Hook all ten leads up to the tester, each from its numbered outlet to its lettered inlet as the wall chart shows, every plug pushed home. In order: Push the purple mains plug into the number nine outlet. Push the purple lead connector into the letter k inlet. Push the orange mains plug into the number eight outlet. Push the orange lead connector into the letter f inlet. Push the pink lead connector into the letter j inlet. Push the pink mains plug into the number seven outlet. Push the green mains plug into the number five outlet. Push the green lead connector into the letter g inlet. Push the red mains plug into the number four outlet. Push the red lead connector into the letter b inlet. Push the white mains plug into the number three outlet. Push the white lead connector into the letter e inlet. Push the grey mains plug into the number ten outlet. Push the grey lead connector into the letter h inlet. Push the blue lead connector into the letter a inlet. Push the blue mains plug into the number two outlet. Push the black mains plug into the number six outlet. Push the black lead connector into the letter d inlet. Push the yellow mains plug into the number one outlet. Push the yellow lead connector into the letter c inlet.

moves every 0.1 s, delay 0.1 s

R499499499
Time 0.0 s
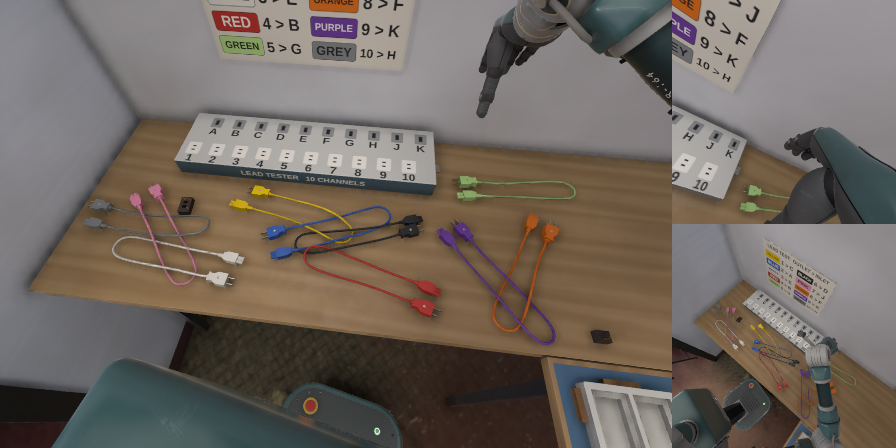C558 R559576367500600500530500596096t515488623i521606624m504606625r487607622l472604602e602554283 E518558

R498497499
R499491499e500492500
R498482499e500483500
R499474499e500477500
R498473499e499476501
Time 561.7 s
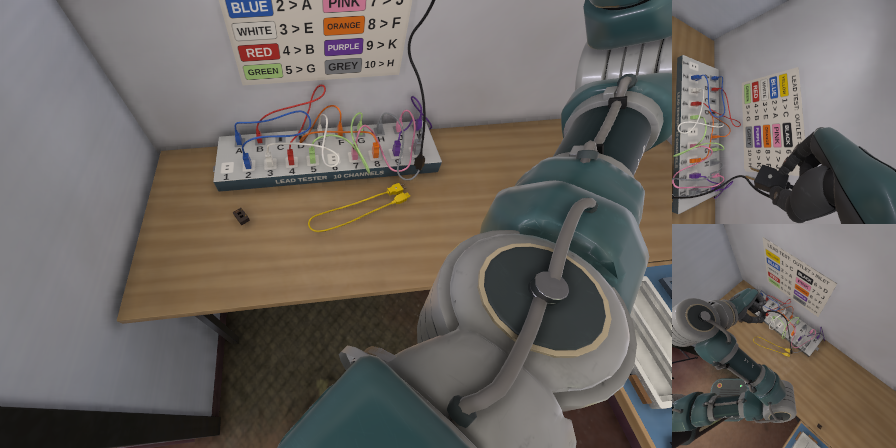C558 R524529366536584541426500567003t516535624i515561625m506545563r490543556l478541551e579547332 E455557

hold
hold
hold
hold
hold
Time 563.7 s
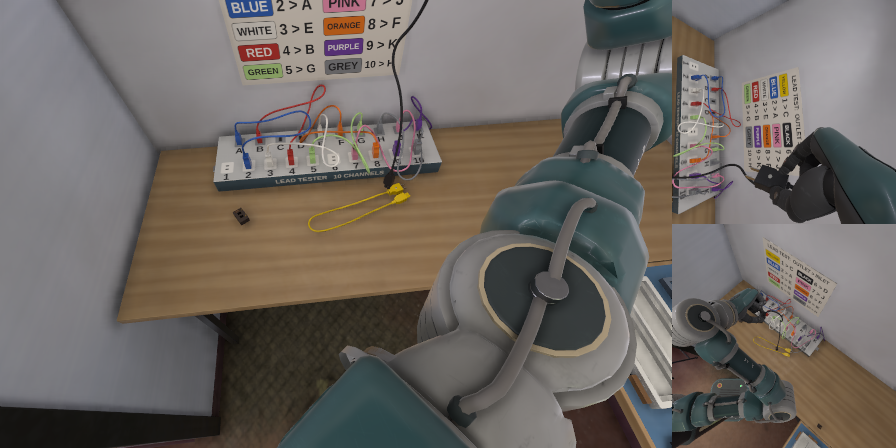C558 R524529366536584541426500567003t516535624i515561625m506545563r490543556l478541551e579547332 E455557

hold
hold
hold
hold
hold
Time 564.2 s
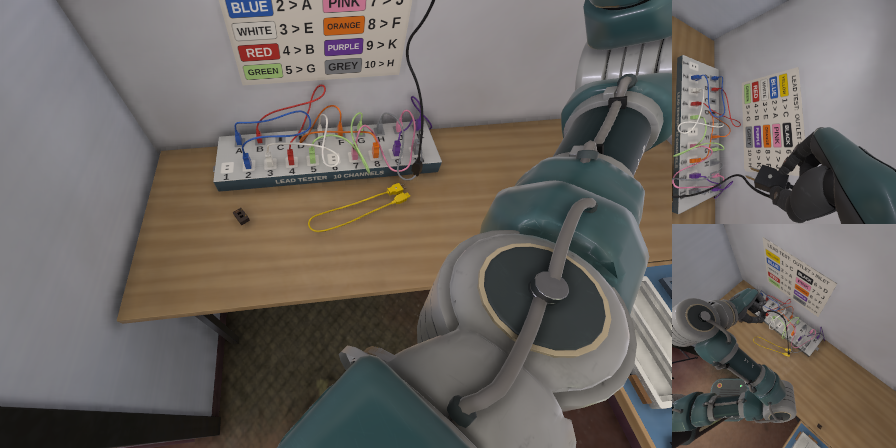C558 R524529366536584541426500567003t516535624i515561625m506545563r490543556l478541551e579547332 E455557

hold
hold
hold
hold
hold
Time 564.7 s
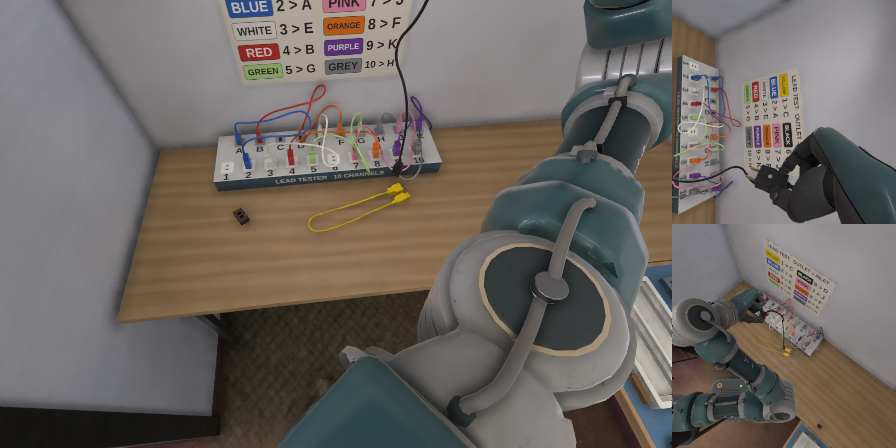C558 R524529366536584541426500567003t516535624i515561625m506545563r490543556l478541551e579547332 E455557

hold
hold
hold
hold
hold
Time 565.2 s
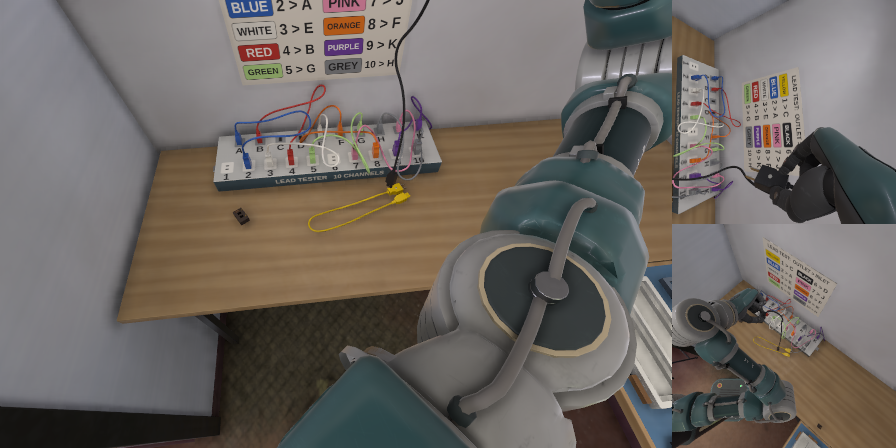C558 R524529366536584541426500567003t516535624i515561625m506545563r490543556l478541551e579547332 E455557

hold
hold
hold
hold
hold
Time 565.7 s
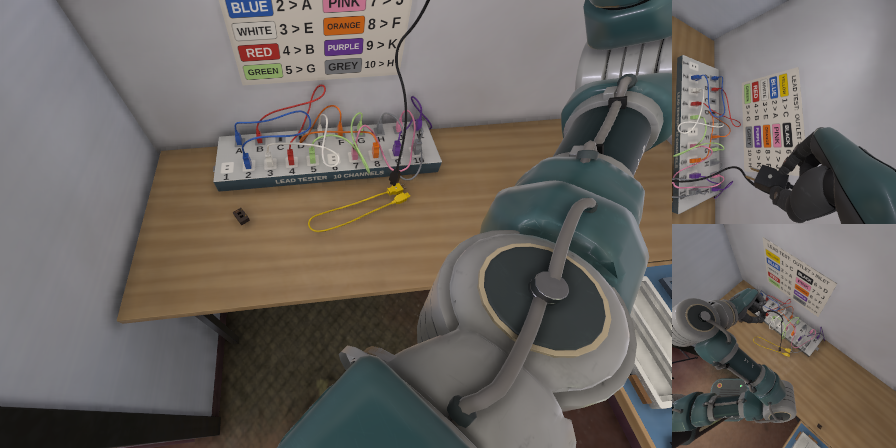C558 R524529366536584541426500567003t516535624i515561625m506545563r490543556l478541551e579547332 E455557

hold
hold
hold
hold
hold
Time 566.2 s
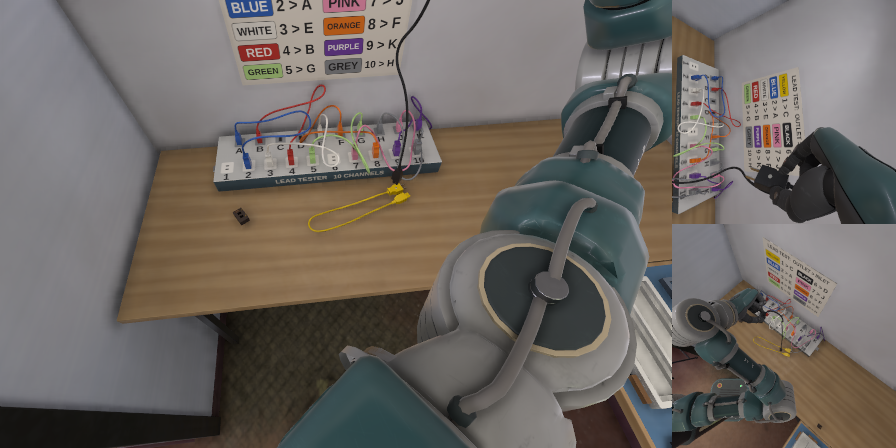C558 R524529366536584541426500567003t516535624i515561625m506545563r490543556l478541551e579547332 E455557

hold
hold
hold
R475500489497490502500t501525489i505472487
R451502480493480505500e479500515
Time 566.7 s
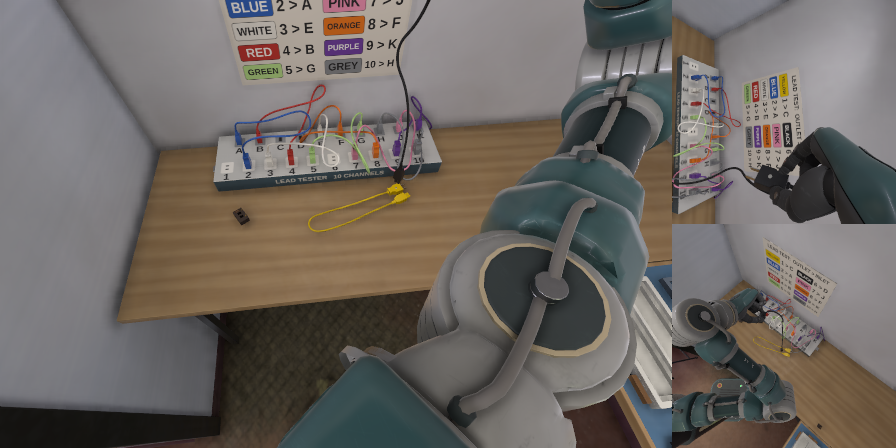C558 R524529366536584541426500567003t516535624i515561625m506545563r490543556l478541551e579547332 E455557

R438504476491476506500e474499518
R439505476490476505500e476498515
R441508475489477505500e475499514
R443511475488479505500t506525490
R445517476487484505500
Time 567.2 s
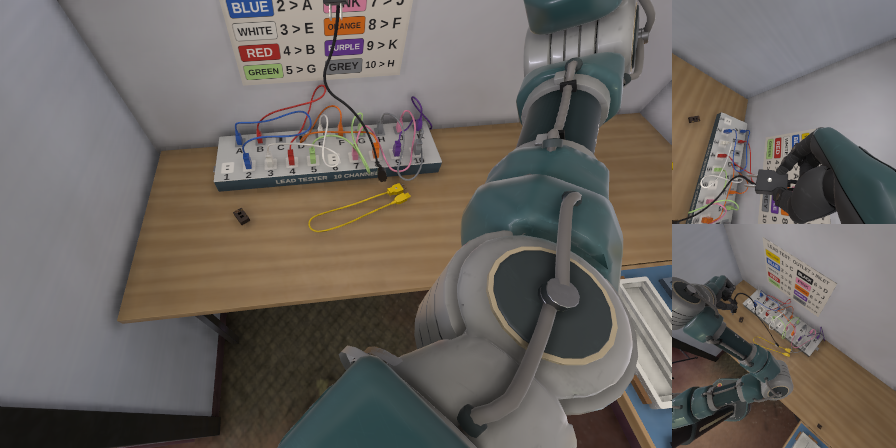C558 R495532355514592537406501534002t512535624i518561625m506545563r490543556l478541551e565546341 E455557

R447523477486490504500t508526490i503473488
R452530478486496504500t507523491i502476489
R458535480487500504500t507522492i502478491
R467540485488505504500t506524491i504477490
R477543491491510503500t505527489i503474488
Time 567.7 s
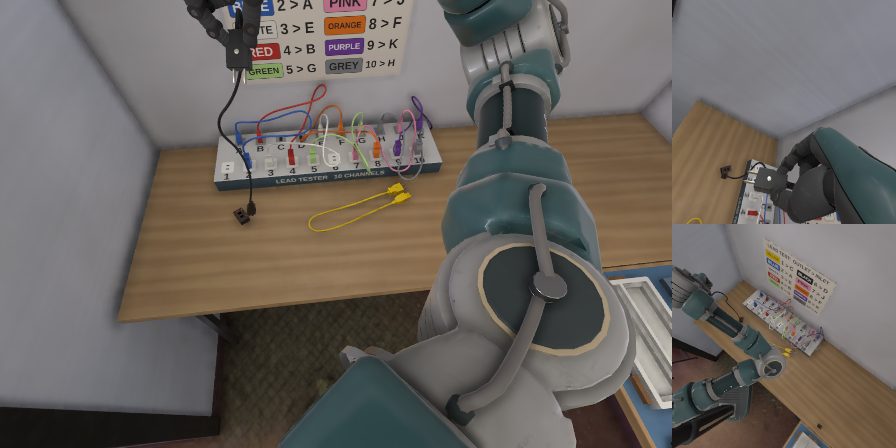C558 R469546343503599515402501519003t515534624i517561625m506545563r490543556l478541551e551551347 E455557

R491546501495515502500
R503548509500518500500
R514549517503521499500i504474488
R521550522505523497500t503524490i502476489
R525550525506525496500t503527489i503474488
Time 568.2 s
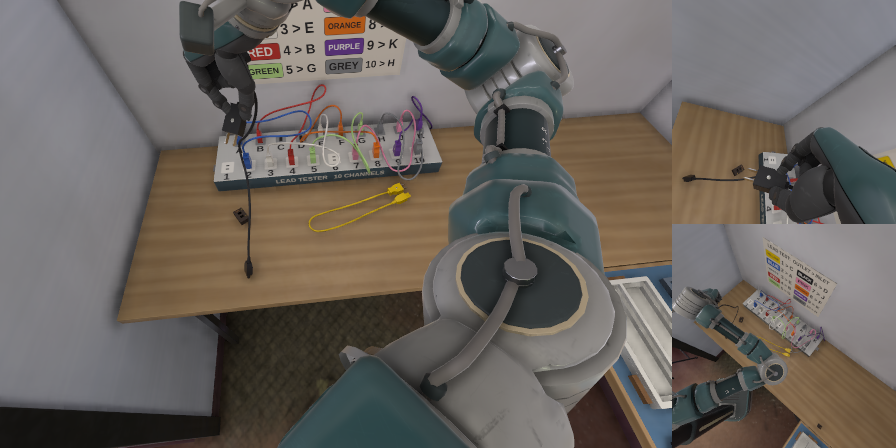C558 R466571345504600507411501545003t516534624i517561625m506545563r490543556l478541551e558558344 E455557

R526550527506525495500
R526550527507525494500t504527489
R526550527507525493500
R525549526508524491500
R524547525508522489500e492514501
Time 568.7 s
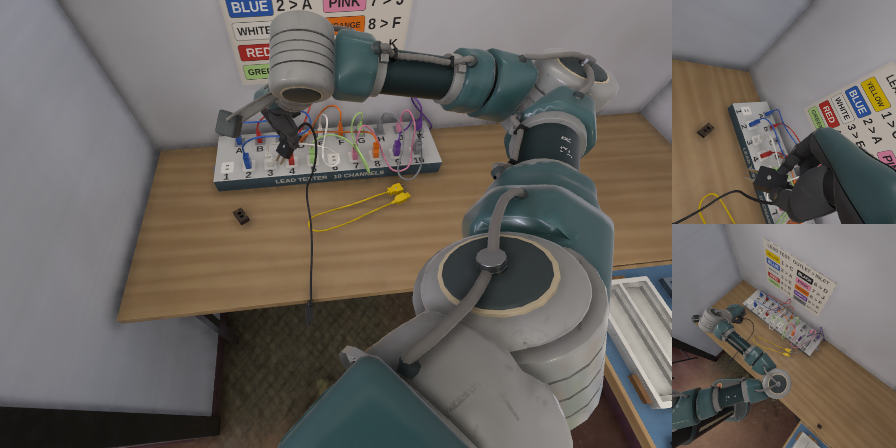C558 R479597359518597513439501579003t516534624i517560625m506545563r490543556l478541551e568562339 E455557

R521544523509520486500e484516505
R520541521510519483500
R518539521510517481500
R517537522509516480500
R514534527508513481500
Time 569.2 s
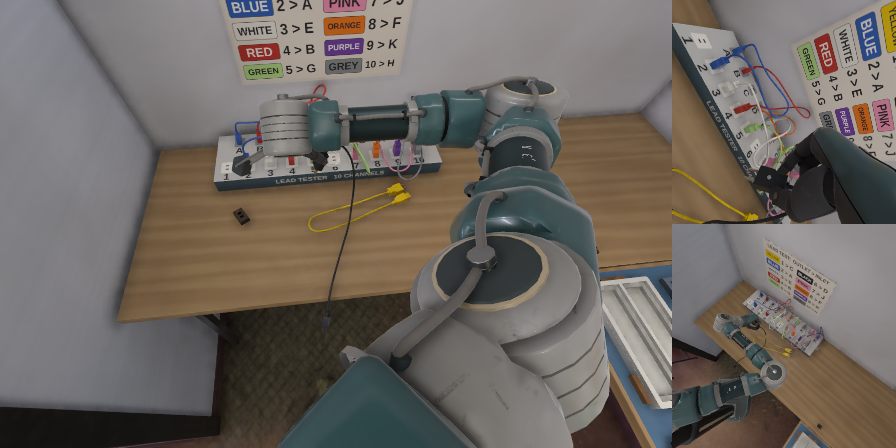C558 R492620372547586517470497595003t516534624i517560625m506545563r490543556l478541551e560571341 E455557

R510530531506511484500
R506524537504508489500
R501519542503505493500
R498515544502502496500
R495512543
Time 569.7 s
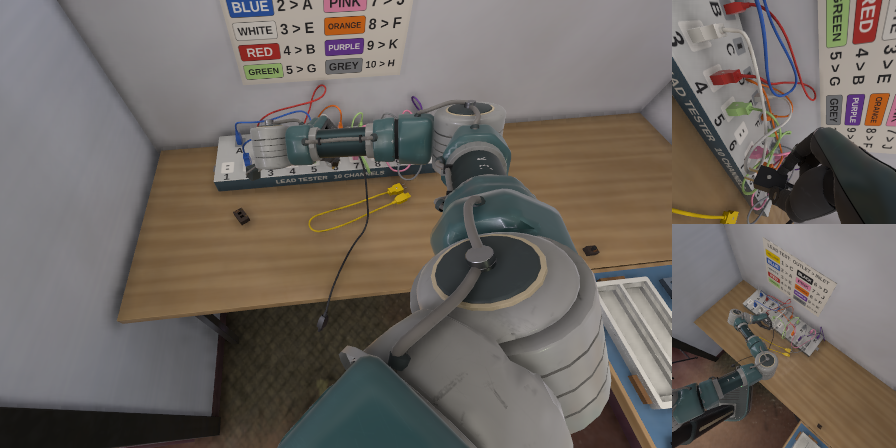C558 R498634390570570514487493599003t516534624i517560625m506545563r490543556l478541551e546581342 E455557

R495512538
R495514531
R497517523
R497517516t502528488
R498511508t501521492i502481493
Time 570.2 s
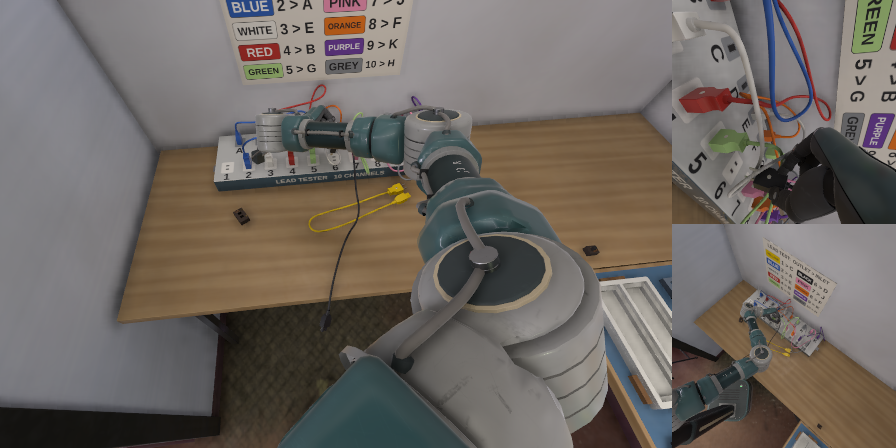C558 R496642408571569514487493599003t517534624i517560625m506545563r490543556l478541551e537584342 E455557

R499504502t500513496i501488496
hold
hold
hold
hold
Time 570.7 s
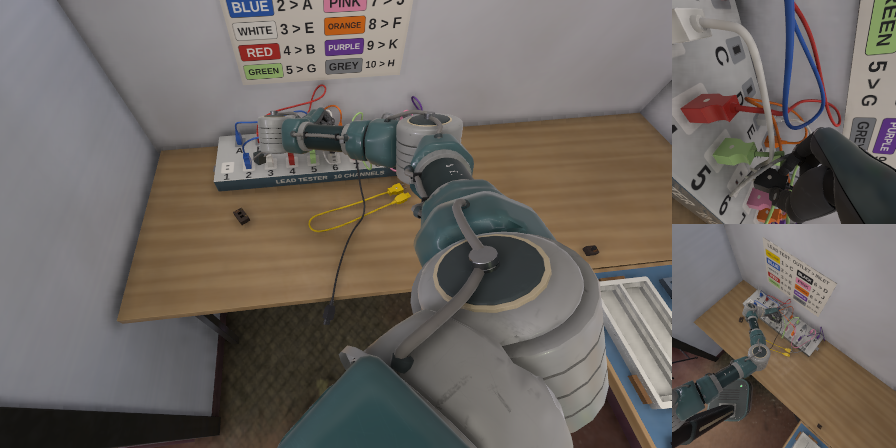C558 R495645411571569515487492599004t516534625i516561625m506545563r490543556l478541551e534585342 E455557

hold
hold
hold
R500486496
R501472494
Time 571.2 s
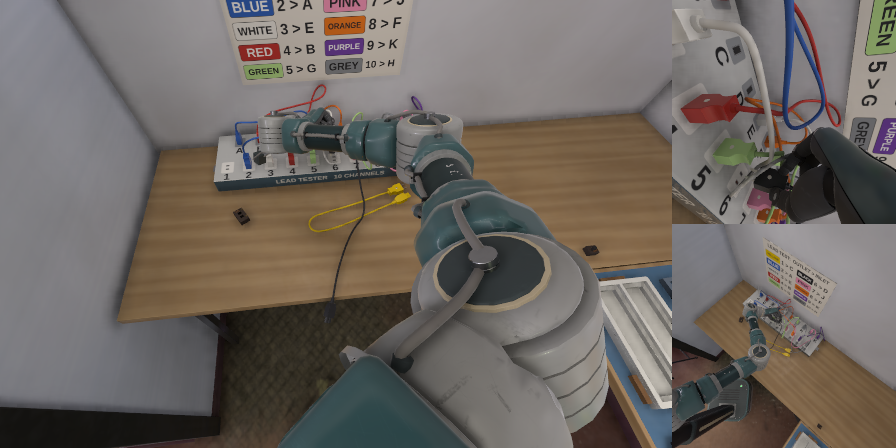C558 R495645411571569515487493599004t516534624i516561625m506545563r490543556l478541551e535585342 E455557

R501462493500499500500t501516495i502486495
R501460493500498501500t501518494i502483494
R501457493499497501500t502521492i503481492
R501454493498496501500t501519493i503482494
R501452492498495502500t501521492i503481493
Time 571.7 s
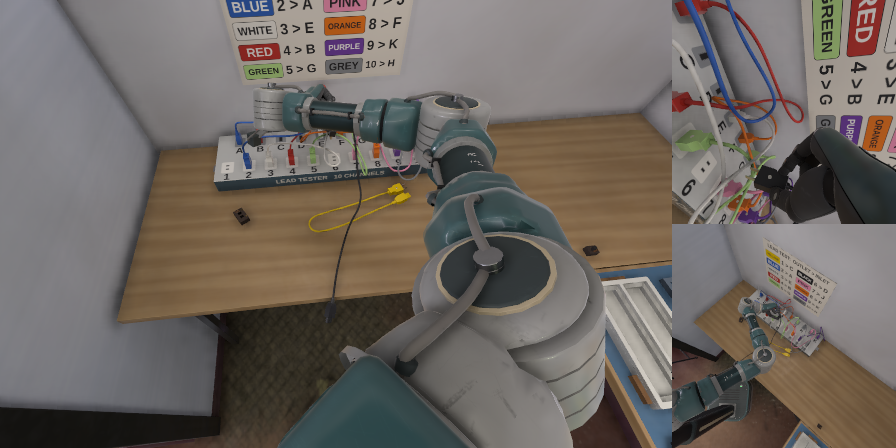C558 R496626408569570517483493598004t516534624i516561625m506545563r490543556l478541551e542579344 E455557

R502451492498494503500t502523491i504478491e516478503
R502451492498494502500t501515495i503485495e516478502
R502451492498494502500t501517494i503483494e514480501
R501452492497494502500t501520493i501480492
R501451492497494502500t502523491i502477491
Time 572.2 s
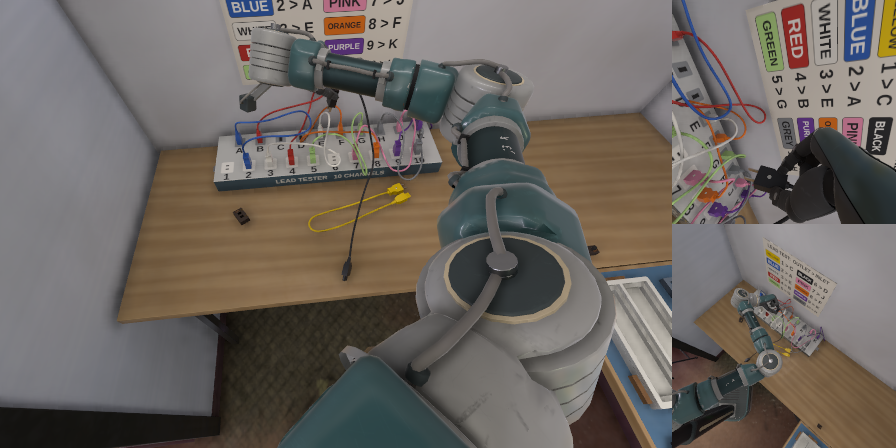C558 R496601405564574521473496596003t516535624i517561625m506545563r490543556l478541551e550568345 E455557

R501451492498494503500t503525489i504475489
R502451492498494503500t502518494i503482494
R502452492498494502500t501513496i502487496
R501455493498495502500
R500471495
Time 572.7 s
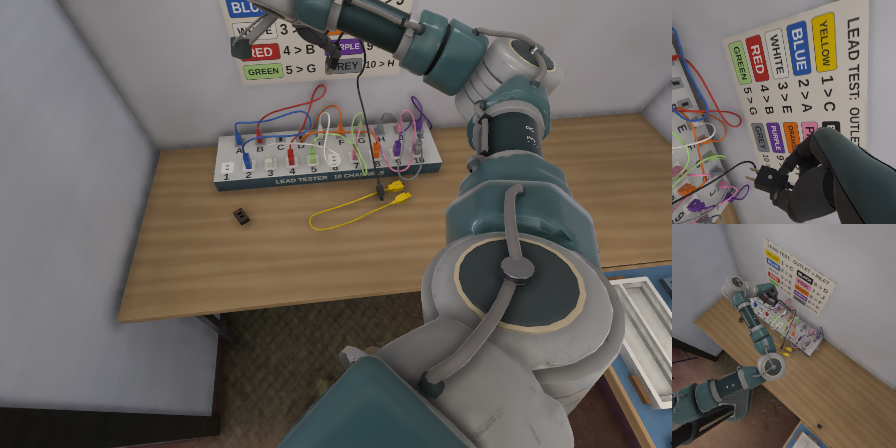C558 R496577402558578524463499593004t515534624i515562625m506545563r490543556l478541551e554561345 E455557

R500488497499499500500
Rt502515495i503485495
Rt502513496i502486496
hold
hold
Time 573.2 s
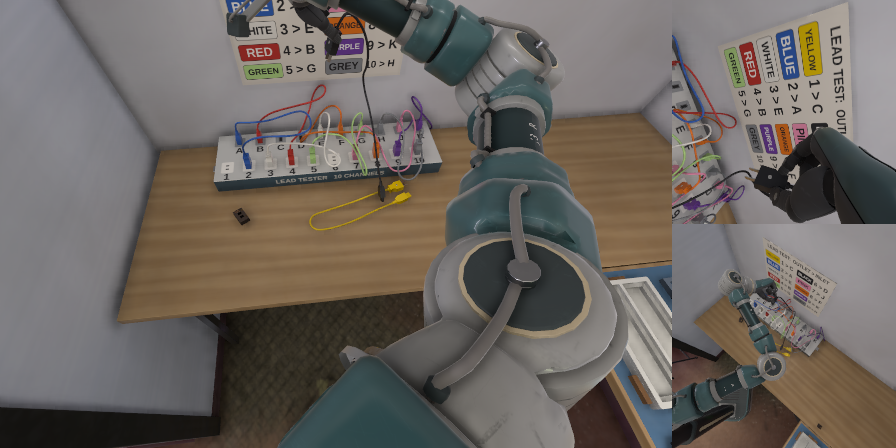C558 R496572401557579524461500592004t515534624i516562626m506545563r490543555l478541551e554559345 E455557

R501499498i502486495
R501499498
hold
hold
hold
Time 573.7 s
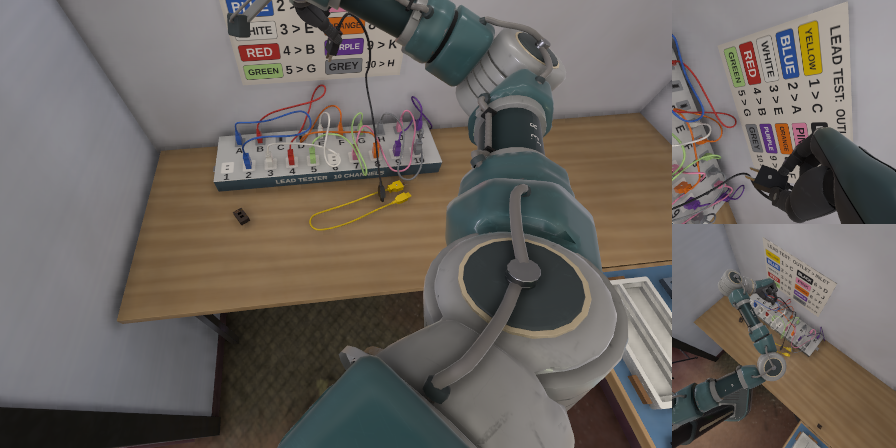C558 R497572401557579524461500592004t516534624i515561625m506545563r490543555l478541551e554559345 E455557

hold
R503486486499495502500
R506473474498490503500
R509465467498487504500t501515495i502485495e525485491
R509466468498487504500t501518494i503483494
